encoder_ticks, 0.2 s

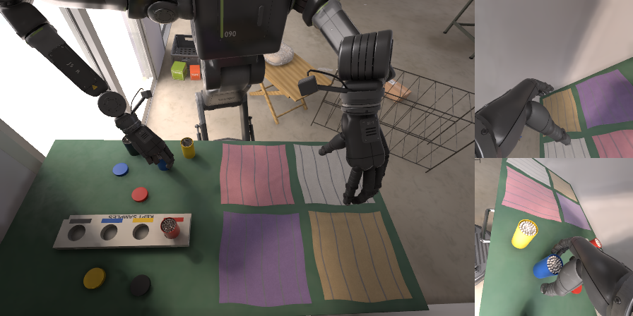R joints -31 107 -22 127 0 -6 71, 273 -329 881, 0 0 -100, 75 67 0, 70, tips 15 4 125, 24 89 126, 6 89 125, -10 40 66, -21 39 59. L joints 74 14 -49 86 36 -101 47, 577 59 1136, 0 0 -100, -100 0 0, 96, tips 15 12 123, 21 -106 124, 4 -106 125, -13 -107 122, -28 -104 102. Torso joints 368. Base. Camera 739 -220 1529, -52 19 -83, 26 96 6
1701,3268,1800,3493,2052,1980,2861,70,15,4,125,24,89,126,6,89,125,-10,40,66,-21,39,59,2886,2203,1492,3021,2454,902,2579,96,15,12,123,21,-106,124,4,-106,125,-13,-107,122,-28,-104,102,368,0,0,2048

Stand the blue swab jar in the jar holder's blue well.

1701,3268,1800,3493,2053,1980,2861,63,15,8,125,24,86,126,6,84,125,-10,40,66,-21,39,59,2886,2202,1492,3021,2454,902,2579,96,15,12,123,21,-106,124,4,-106,125,-13,-107,122,-28,-104,102,368,0,0,2048
